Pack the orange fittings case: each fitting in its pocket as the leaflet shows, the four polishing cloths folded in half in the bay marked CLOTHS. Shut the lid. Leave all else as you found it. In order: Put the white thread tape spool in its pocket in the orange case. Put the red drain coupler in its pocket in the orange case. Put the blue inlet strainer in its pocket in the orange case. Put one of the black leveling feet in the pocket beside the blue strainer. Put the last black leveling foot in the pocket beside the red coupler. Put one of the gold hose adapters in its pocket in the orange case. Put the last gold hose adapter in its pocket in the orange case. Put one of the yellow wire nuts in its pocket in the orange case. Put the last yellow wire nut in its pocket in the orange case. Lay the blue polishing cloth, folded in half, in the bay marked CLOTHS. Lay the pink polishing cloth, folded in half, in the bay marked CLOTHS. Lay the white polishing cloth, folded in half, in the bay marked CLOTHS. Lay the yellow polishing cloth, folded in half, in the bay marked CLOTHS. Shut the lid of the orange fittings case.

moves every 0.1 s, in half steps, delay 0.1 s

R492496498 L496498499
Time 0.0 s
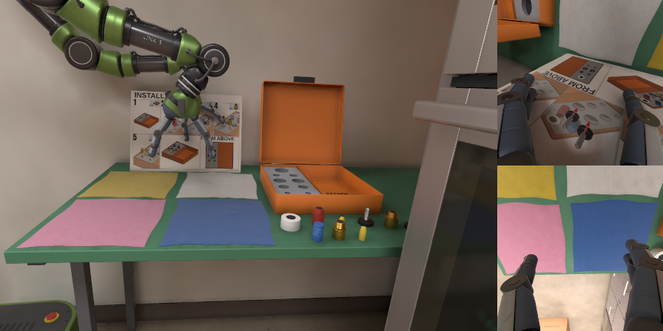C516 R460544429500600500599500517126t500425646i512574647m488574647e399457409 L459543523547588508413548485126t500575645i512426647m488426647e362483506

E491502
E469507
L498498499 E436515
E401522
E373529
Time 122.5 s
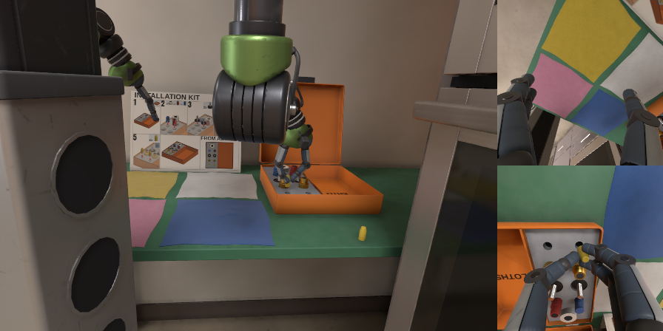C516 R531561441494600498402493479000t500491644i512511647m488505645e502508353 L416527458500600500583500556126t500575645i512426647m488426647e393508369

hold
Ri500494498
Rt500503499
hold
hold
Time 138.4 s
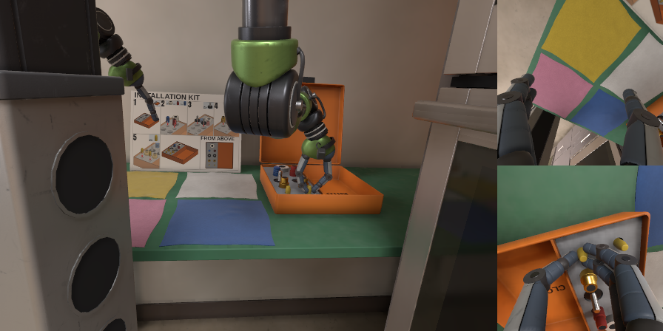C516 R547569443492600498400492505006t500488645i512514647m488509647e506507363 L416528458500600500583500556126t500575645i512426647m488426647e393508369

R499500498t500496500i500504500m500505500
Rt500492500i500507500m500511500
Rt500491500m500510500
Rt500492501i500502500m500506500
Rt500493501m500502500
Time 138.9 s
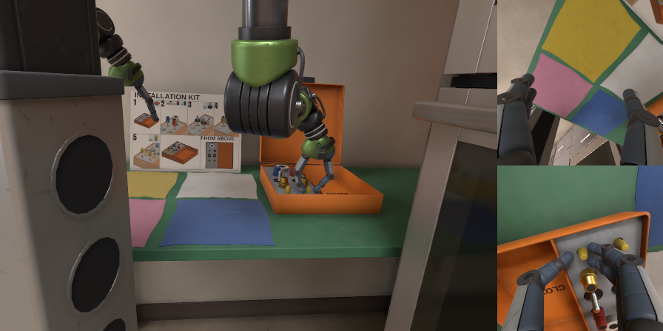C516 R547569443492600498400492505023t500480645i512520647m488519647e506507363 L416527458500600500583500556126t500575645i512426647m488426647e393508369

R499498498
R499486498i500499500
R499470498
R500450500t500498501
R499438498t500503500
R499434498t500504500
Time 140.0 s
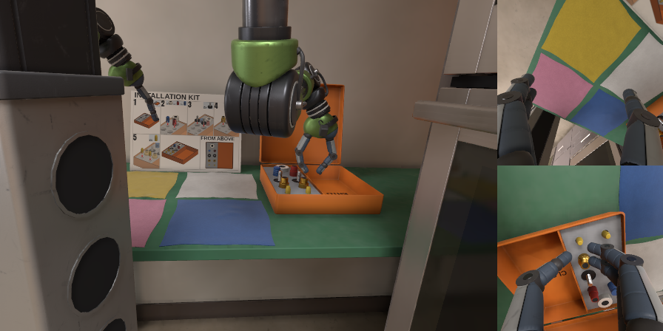C516 R547554443492600499400492505023t500479646i512519647m488519647e506507363 L416528458500600500583500556126t500575645i512426647m488426647e393508369

hold
B495504496
B486513488
B475525478
B465534470
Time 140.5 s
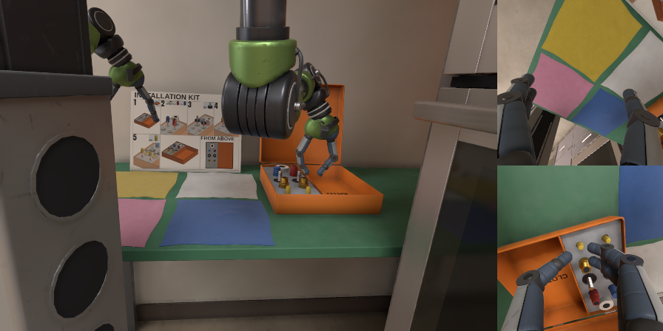C516 R546555436491600498401491508023t500479646i512519647m488519647e501507357 L415528455499600500584501554126t500575645i512426647m488426647e388508367

B459540465
B457542463
B460541465
B465534470
B475524478
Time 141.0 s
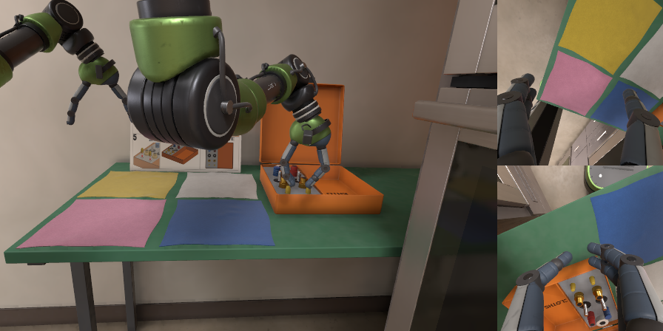C516 R530553406492600500402492520023t500480646i512519647m488519647e479507335 L403527441500600501590500543126t500575645i512426647m488426647e368508358

B487513488
B494505492
B493503484
B486506469
B479511454
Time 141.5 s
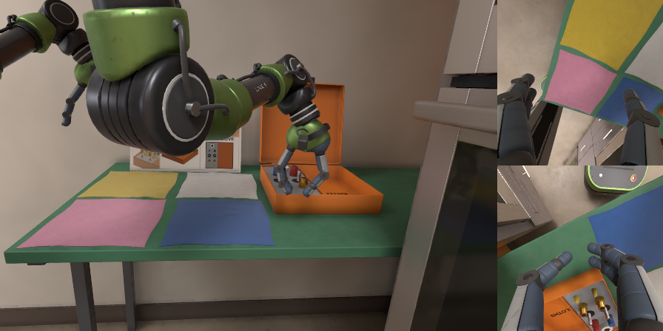C516 R532555396491600500404492526022t500480646i512519647m488519647e473507327 L407528439499600500593501537126t500575645i512426647m488426647e364508357

B473514442
B469517432
B466518426
B466519424
B467518426
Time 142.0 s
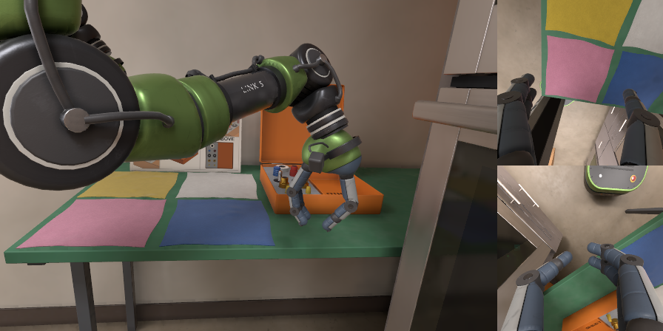C516 R531554353492600502413492548022t500480646i512519647m488519647e459507300 L419527424500600500599500514126t500575645i512426647m488426647e360508355

B470517431
B474514440
R498498499 B479511453
B485508467
B492504483
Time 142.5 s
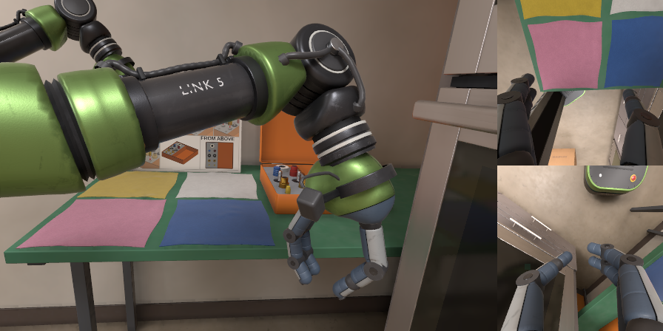C516 R524554320493600504424492564022t500480646i512519647m488519647e444507282 L428527411500600500600500495126t500575645i512426647m488426647e357508355

hold
hold
hold
hold
hold
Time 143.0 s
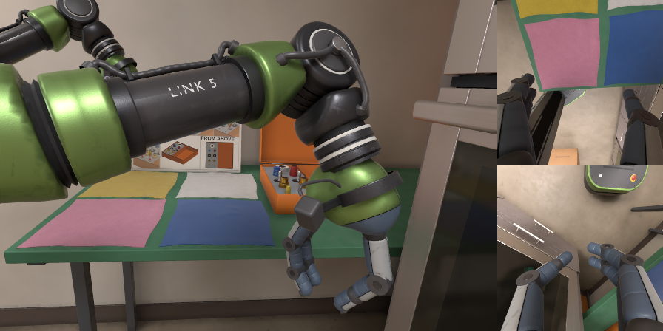C516 R525554319492600504424492565022t500480646i512519647m488519647e443507281 L430528411500600500600500494126t500575645i512426647m488426647e357508355

hold
hold
hold
hold
R493498514500496500500t500495500i500506500m500505500 L511504505t500494500i500506500m500506500
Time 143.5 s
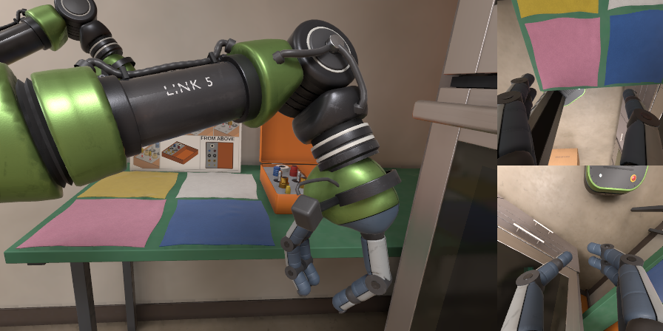C516 R524554319492600504424492565022t500480646i512519647m488519647e443507281 L429528411500600500600500494126t500575645i512426647m488426647e357508355

R482496531501490498500t500486500i500514500m500514500 L520506510500498500500t500488500i500512500m500512500
R474494547499486497500t500484500i500516500m500516500 L531510518t500488500i500512500m500512500
R469492559499484497500 L538512522500496500500t500489500i500511500m500511500
R466492566499482497500 L543516526t500489500i500511500m500511500
R465492572501480498500m500502500 L549516527500496500500t500489500i500511500m500511500
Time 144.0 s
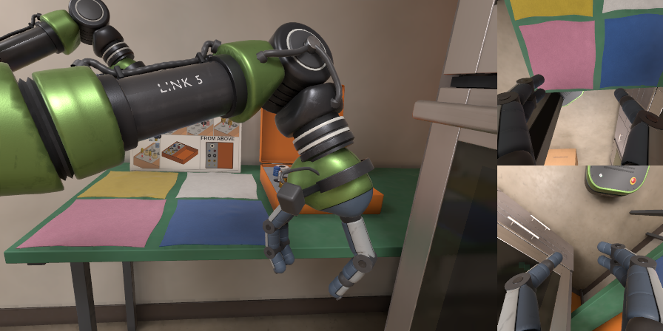C516 R520553328494600503418493557055t500463646i512535647m488535647e442507283 L436530414499600500600501496098t500558646i512443647m488443647e361508360

R461492577501476498500 L554518528501496498500t500489500i500511500m500511500
R459492581501476498500 L557518530501496498500t500489500i500511500m500511500
R456490586501474498500 L559520531501496498500t500489500i500511500m500511500
R455490590501474498500 L561520535501496498500t500489500i500511500m500511500
R453488594501474498500 L564520534500496500500t500493499i500506499m500506499
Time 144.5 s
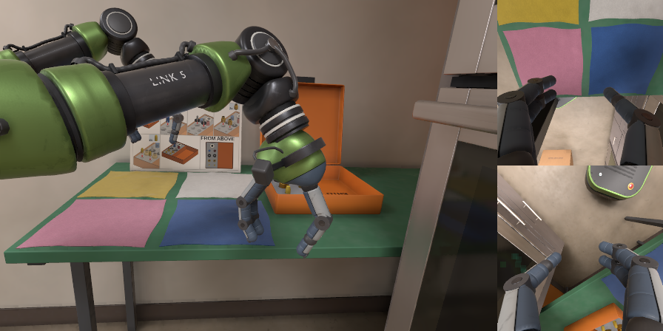C516 R511551346495600502409495542056t500463646i512536647m488536647e443506287 L448534421500600500600500499064t500541646i512460647m488460647e370506367

R453490594499474497500 L565522535500494500500t500498500i500502500m500502500
R452490595499472497500 L565522535t500493499i500506499m500506499
R454490596502472497500 L565522535501494498500t500483496i500513498m500513498
R453490594501472498500 L564520534t500495500i500504500m500504500
R454490592501474498500 L562520533501496498500t500506501i500496501m500496501
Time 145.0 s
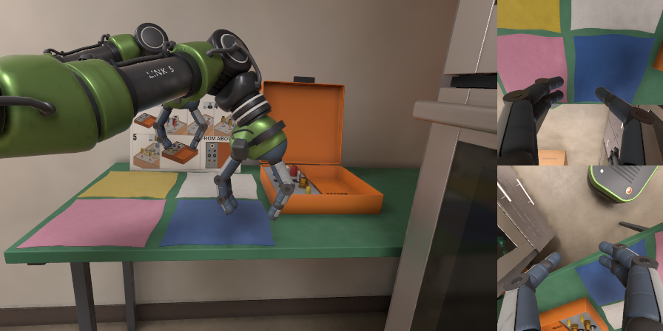C516 R502550366497600500403497523056t500463646i512536647m488536647e444504296 L462539429499600500600501502039t500527644i512471645m488471645e380503375

R455488587501474498500 L562518533501496498500
R456490586501474498500 L560518532501496498500
R458490582502476497500 L559518531501496498500
R460490579502478497500 L554518528501496498500
R463492571501480498500 L549516527501496498500
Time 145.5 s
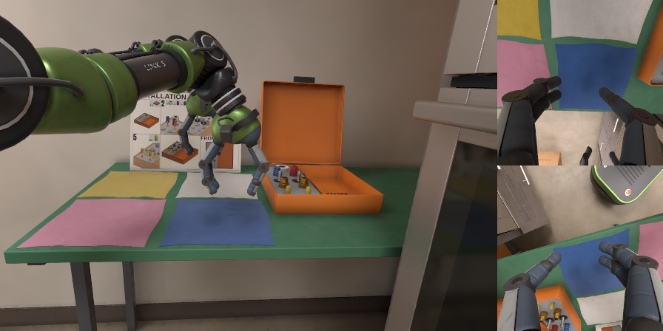C516 R492548386499600500400499504056t500463646i512536647m488536647e444501306 L476544437499600500600501505056t500537645i512464647m488464647e390498382

R469492566501480498500 L544514524501496498500
R472492558501482498500 L539512521
R475494548501484498500 L534508517
R482494531 L522504510500498500500
hold
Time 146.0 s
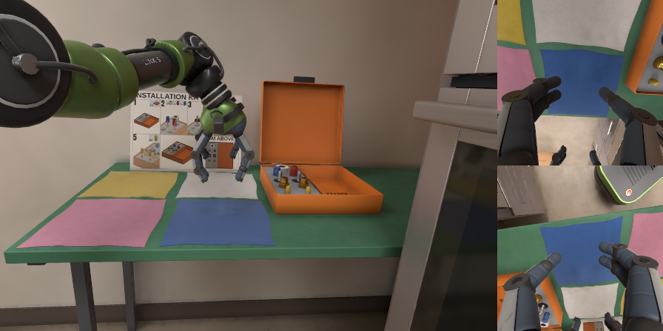C516 R487547397500600500400500493056t500463646i512536647m488536647e443498313 L483547441500600500600500507056t500537645i512464647m488464647e397493387

L503498499
hold
R499498497
hold
hold
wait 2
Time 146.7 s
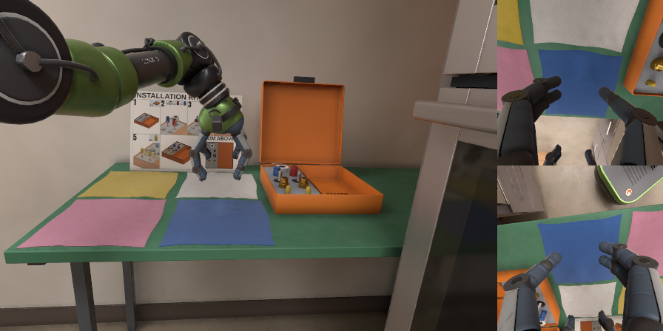C516 R487547398500600500400500492056t500463646i512536647m488536647e443498314 L484547441500600500600500508056t500537645i512464647m488464647e398493387

L499498497
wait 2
R499502497 L499502497
R498514499e502512504 L499514497e503512502
R498530499e502530504 L499530497e503530502
R498550499e502546504 L499548497e502546501
R501562498e502552504 L498562499e502552501
R501564498e502552504 L498562499e502552501
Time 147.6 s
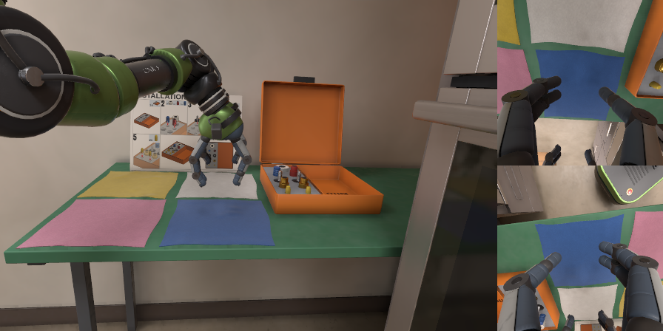C516 R487552398500600500400500492056t500463646i512536647m488536647e443504314 L484552441500600500600500508056t500537645i512464647m488464647e398499387

R499556497e502552504 L498556499e502552501
R499550497e501552503 L499552497e503552502
R498550496e501552503 L499552497e503552502
R499552497e502552504 L499552497e503552502
R499550497e502552504 L498548499e503552502
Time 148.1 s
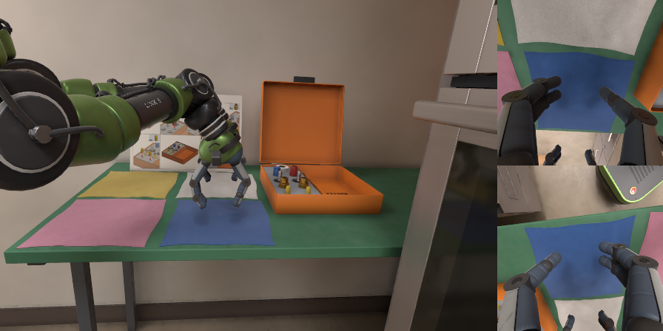C516 R487566398500600500400500492056t500463646i512536647m488536647e443516314 L484566441500600500600500508056t500537645i512464647m488464647e398511387

R498538499e501550506 L498536499e502550501
R498520499 L498520499
R498506499
hold
hold
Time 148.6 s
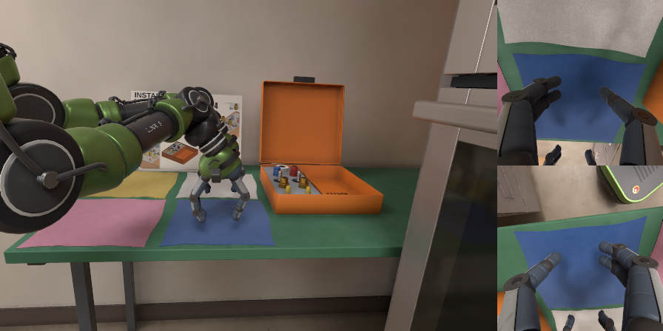C516 R487571398500600500400500492056t500463646i512536647m488536647e443522314 L484571441500600500600500508056t500537645i512464647m488464647e398517387

L499500497
hold
hold
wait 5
R499510497 L499510497
R499522497 L499522497
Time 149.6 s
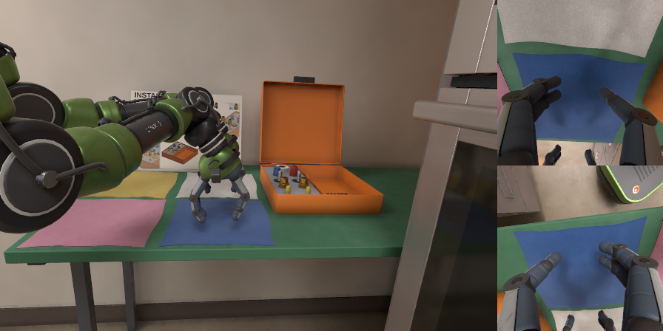C516 R487571398500600500400500492056t500463646i512536647m488536647e443522314 L484571441500600500600500508056t500537645i512464647m488464647e398517387

R499536497 L497534498501500498500
R499540497 L497540498
R499540497 L497538498
R499534497 L498534496
R499522497 L499522497
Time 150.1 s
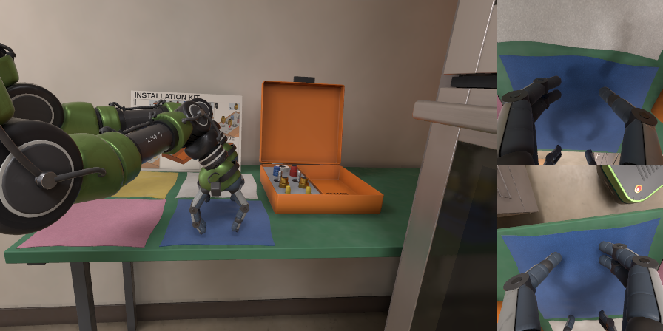C516 R487579398500600500400500492056t500463646i512536647m488536647e443522313 L484579441500600500600500508056t500537645i512464647m488464647e397517387

R499510497
hold
L498498499
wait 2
R499500497
R499502497 L499502497
L499504497
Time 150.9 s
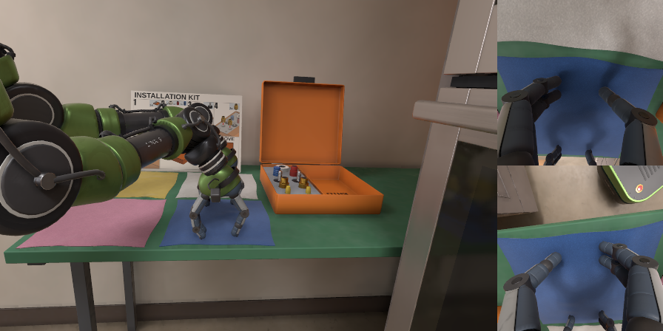C516 R487581397500600500400500492056t500463646i512536647m488536647e443522313 L484581441500600500600500508056t500537645i512464647m488464647e397517387

L499506497
R498502499 L498504499
R498504499 L498506499
R500504500
R501506498 L498504499
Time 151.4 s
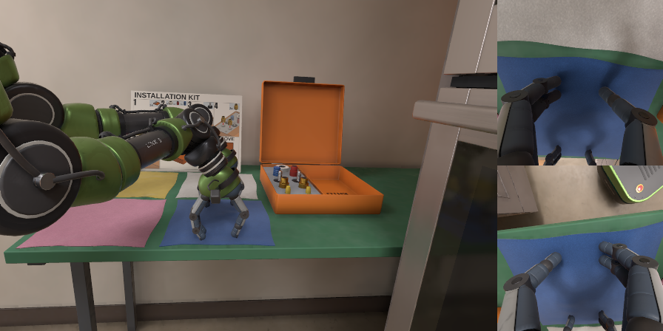C516 R487581397500600500400500492056t500463646i512536647m488536647e443522313 L484581441500600500600500508056t500537645i512464647m488464647e398517387

Rt500503500i500498500m500498500 Lt500497500i500503500m500503500
Rt500509498i500493499m500493499 Lt500490498i500508499m500508499
R498504499t500515497i500488498m500489498 Lt500484496i500513498m500513498
Rt500515497i500487498m500488498 L499504497t500485497i500513498m500513498
Rt500514497i500484498m500488498 Lt500488498i500512498m500514498
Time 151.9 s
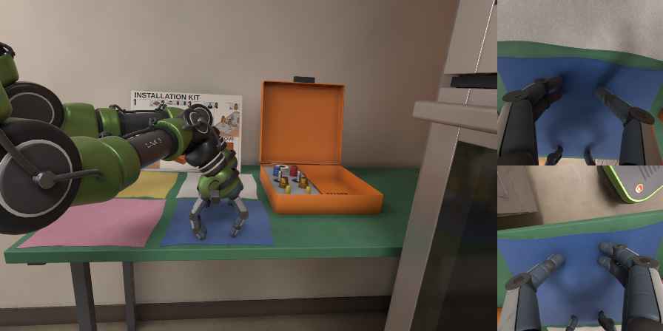C516 R487582397500600500400500492040t500473644i512532646m488529645e443522313 L483582441500600500600500508038t500525643i512472645m488468646e398517387

Rt500492502i500501501m500505501 Lt500509503i500495501m500499501
R501498498500500500500i500505502m500508502 L501498498500500500500i500492502m500496502
Ri500508502 Lm500495502
R499500497t500494501i500507502 Lt500506501i500495501
Rt500495501i500507502m500503501 Lt500504501m500496501
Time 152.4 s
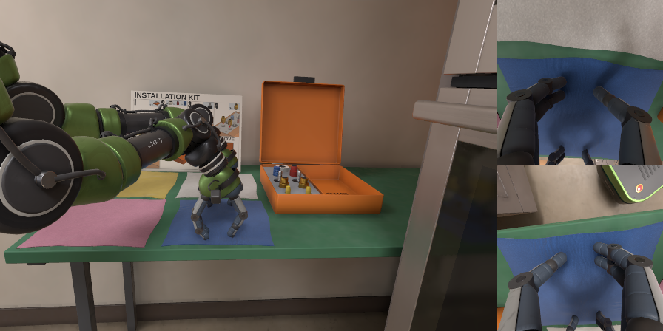C516 R487581398499600500400499492042t500470645i512529646m488530646e443522314 L484581441500600500600500508043t500530645i512470646m488470647e398517387

Ri500506501 Lt500504501
Ri500506501 Li500498501m500496501
Rt500498501m500501500 L497502498t500502500i500500501m500497500
Li500501500
R499504497m500500499 L497504498
Rt500499500m500499500 Li500501500
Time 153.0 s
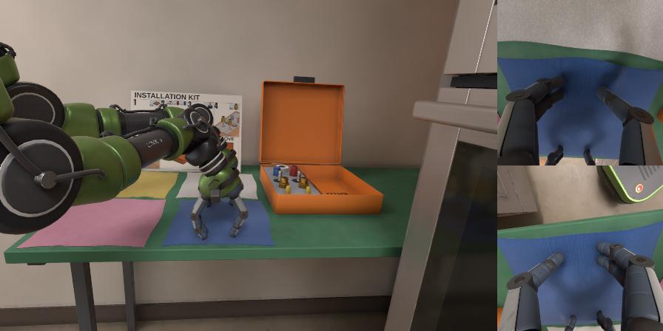C516 R487581398500600500400500492047t500468646i512532647m488532646e443522314 L483581441500600500600500508048t500533646i512469647m488468647e398517387

R497506498t500505500i500496500m500495500 Lt500495500i500505500m500504500
Rt500506500i500495500 L498506499m500505500
Ri500494500m500495500 Lt500495500i500505500m500505500
R499504497t500501500m500495500 Lt500494500i500506500m500505500
Rt500500499i500494499m500495500 L499504497i500501500m500505500
R499506497i500494499m500495500 Lt500494500m500505500
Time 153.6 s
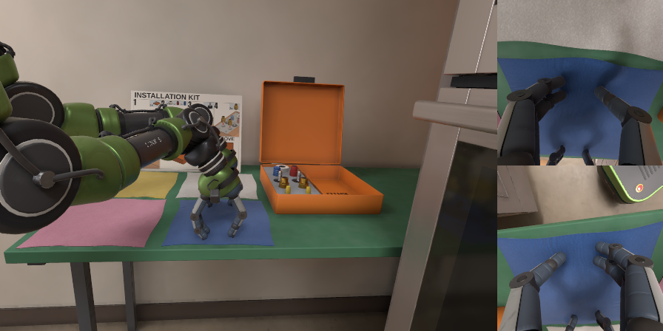C516 R487581398500600500400500492041t500470646i512530647m488525647e443522314 L483581441500600500600500508041t500529646i512470647m488473647e398517387

Ri500498500m500495500 Lt500494500m500505500
Ri500499500m500495500 Lt500494500m500505500
R501504498m500495500 Lt500499499m500505500
Rm500495500 Lm500505500
R499502497i500499500m500495500 Lm500505500
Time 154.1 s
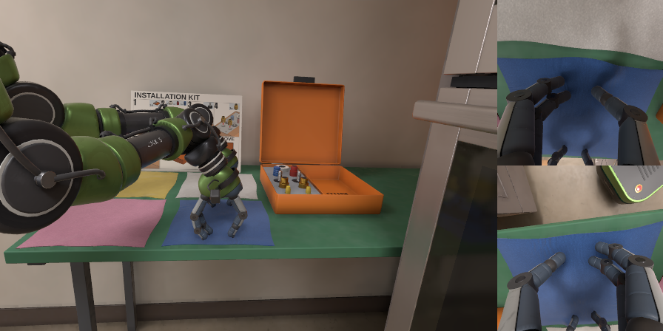C516 R487581398499600500400499492038t500470645i512530647m488518647e443522314 L484581441500600500600500508035t500526646i512469647m488481647e398517387

Rm500495500 L497506498m500505500
R499504497m500494500 Lm500506500
Rm500494500 L498504499m500503500
Rt500502500i500498500m500496499 Lt500490497i500508498m500508497
Rt500515496i500488497m500488495 Lt500479492i500517495m500516493
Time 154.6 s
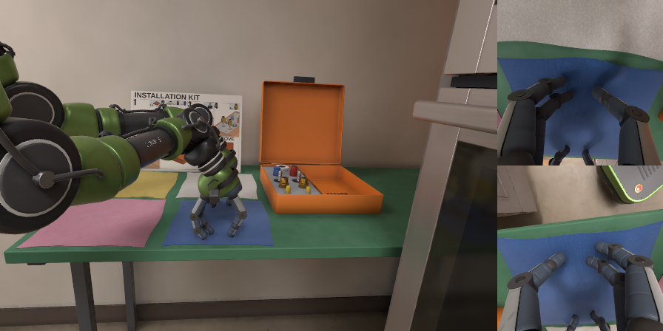C516 R486581398499600500400499492035t500470645i512529647m488515648e443522314 L483581441500600500600500508032t500526645i512471647m488484647e398517387

Rt500501500i500498500m500498499 Lt500470486i500525492m500524489
Rt500503501i500496500 L501500498t500477489i500521493m500520491
Rt500501502i500501501 Lt500513507i500493504m500491505
R499498497500500500500i500501501 Lt500513510i500493506m500494506
Rt500504500i500501500 Lt500510508i500495505
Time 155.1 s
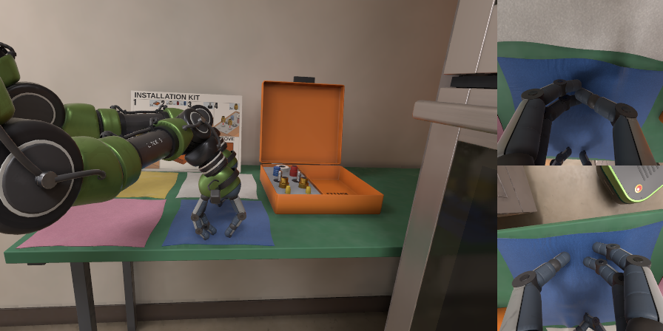C516 R487581398499600500400499492025t500477645i512527647m488512646e443522314 L483582441500600500600500508000t500508640i512488643m488496643e398517387

Rt500505500 Lt500501503m500500502
Rt500505500 Lt500498501i500502501m500503501
Rt500505500 Lt500497501i500503501
Rt500505500 Lt500496500i500504500m500504500
Rt500505500 Lt500495500i500505500m500505500
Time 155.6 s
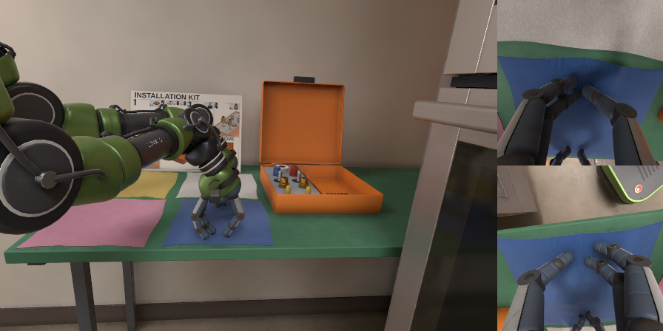C516 R487581397499600500400499492020t500482646i512527646m488512646e443522314 L484581441500600500600500508003t500511646i512487647m488495647e398517387

R498502499t500506500 Lt500495500i500506500
Rt500506499 Lt500495500i500501500
Rt500506499 Lt500494499
Rt500512495i500491498m500492497 Lt500496498i500504498m500504498
Rt500522489i500482495m500483493 Lt500485492i500514494m500513493
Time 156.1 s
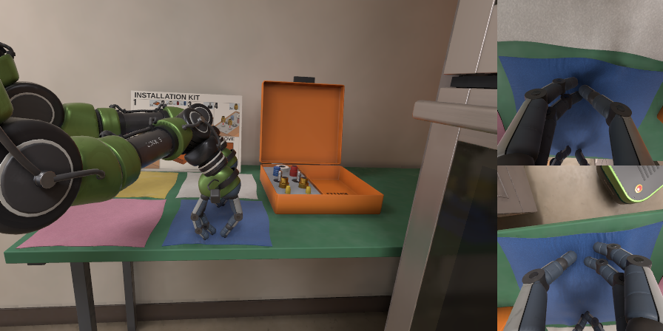C516 R487581397499600500400499492015t500488646i512527646m488512646e443522314 L484581441500600500600500508000t500506646i512488647m488497648e398517387

Rt500527482i500475491m500476488 Lt500476485i500522490m500522488
Rt500521486i500481493 Lt500473481i500522489m500526485
Rt500519488m500479490 Lt500476483
Lm500523486
Lt500479485i500517491
